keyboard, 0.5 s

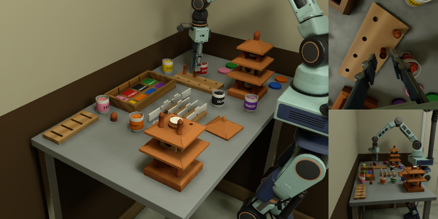R 167 671 1553, 0 100 -1, -23 1 97, 33. Base. Camera 748, 2 51 86, 100 -4 0

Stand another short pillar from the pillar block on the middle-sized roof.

> f14 x21
